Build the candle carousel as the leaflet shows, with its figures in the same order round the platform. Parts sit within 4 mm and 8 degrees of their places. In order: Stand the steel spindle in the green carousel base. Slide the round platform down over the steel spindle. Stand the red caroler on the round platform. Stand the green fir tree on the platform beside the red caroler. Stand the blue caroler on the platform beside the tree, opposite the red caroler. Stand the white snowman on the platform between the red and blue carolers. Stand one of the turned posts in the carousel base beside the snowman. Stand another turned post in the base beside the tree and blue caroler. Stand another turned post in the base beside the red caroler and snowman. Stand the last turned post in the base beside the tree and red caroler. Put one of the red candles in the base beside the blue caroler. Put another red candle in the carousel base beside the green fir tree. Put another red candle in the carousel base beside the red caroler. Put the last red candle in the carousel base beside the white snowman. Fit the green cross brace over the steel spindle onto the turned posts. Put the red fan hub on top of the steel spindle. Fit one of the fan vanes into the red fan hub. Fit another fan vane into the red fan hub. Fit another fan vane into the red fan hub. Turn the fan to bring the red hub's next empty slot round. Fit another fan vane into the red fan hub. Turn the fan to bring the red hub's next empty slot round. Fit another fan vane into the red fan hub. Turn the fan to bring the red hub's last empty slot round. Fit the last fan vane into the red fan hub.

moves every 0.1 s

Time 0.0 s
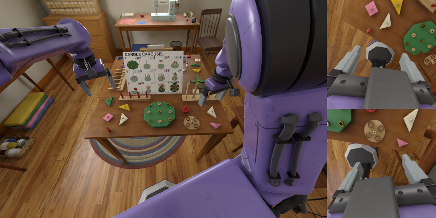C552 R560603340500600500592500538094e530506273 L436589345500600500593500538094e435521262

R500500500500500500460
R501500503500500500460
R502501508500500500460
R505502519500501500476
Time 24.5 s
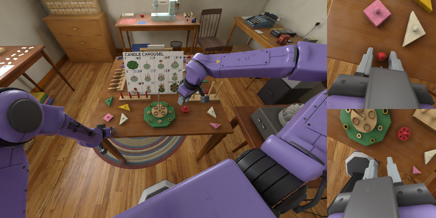C552 R529610345488598515577500563027e604531297 L422660333493581558599500513039e437536273

hold
hold
hold
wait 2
Le490499498
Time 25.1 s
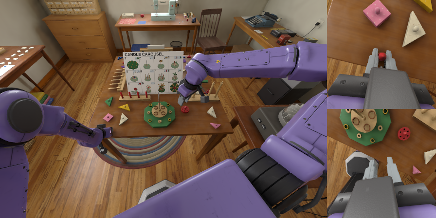C552 R529610345488598515577500563027e604531297 L422660333493581558599500513018e437536273

Le477499495
Le466500493
Le460502491
Le458503489
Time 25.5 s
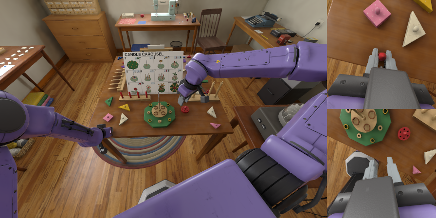C552 R529610345488598515577500563027e604531297 L422659333493581558599500513018e429536272

Le457506488
Le456508486
L500500499e456512485
Le455515483
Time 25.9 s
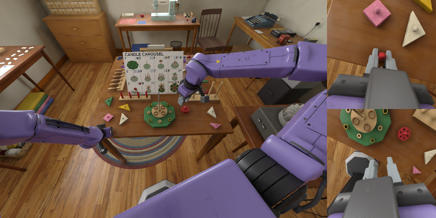C552 R529610345488598515577500563027e604531297 L422659333493581558599500513018e415539268

Le456518482
L500501500e455523480
Le454527477
L500501500e455532475
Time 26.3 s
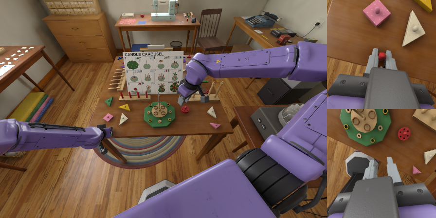C552 R529610345488598515577500563027e604531297 L422659333492581559599500513018e402545262

Le456536472
L500501500e459542471
Le462546469
L500501500500501499500e468549470
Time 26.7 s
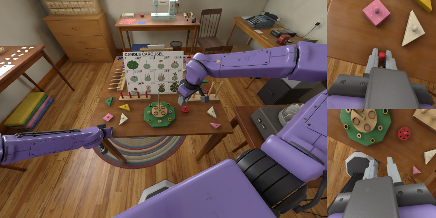C552 R529610345488598515577500563027e604531297 L423659333492581559599500513018e389557254

Le473550470
L499498500e479542473
L499493500e487526480
L505485502500500500500e494509490
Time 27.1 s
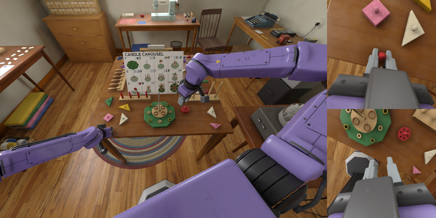C552 R529610345488598515577500563027e605531297 L422659333493581558599499512018e381570246

L517477506
L533474510
L549476516
L560480519
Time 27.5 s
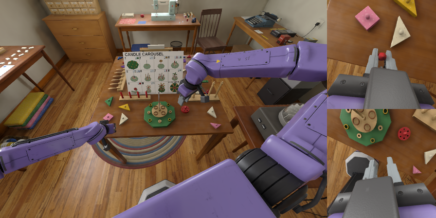C552 R529610345489598515577500563027e604531297 L428652335493581559599499512018e384568249

L566485521e535496545
L569488522e541500546
L571491521e546502545
L572492522e550503543
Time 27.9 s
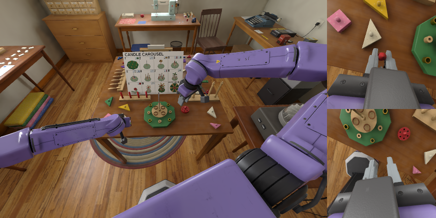C552 R529610345489598515577500563027e604531297 L451647342493581558599500513018e395567263

L572493522e552505539
L571493522e556505536
L571493521e557505531
L571493521e561507528
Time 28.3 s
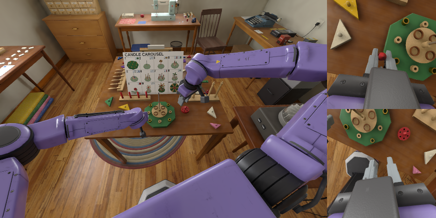C552 R529610345489598515577500563027e604531297 L473646349493581558599500513018e412568275

L571493521e562507523
L567493520e560508518
L559494518e556508514
L548494515e547507508
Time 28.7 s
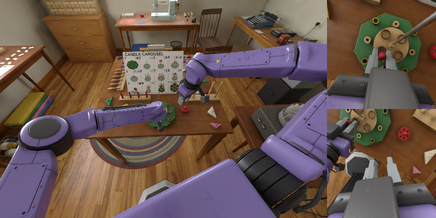C552 R529610345489598515577500563027e604531297 L494643355493581558599500513018e431570281

L534496511e533506504
L522497507e521506502
L511498504501500500500
hold
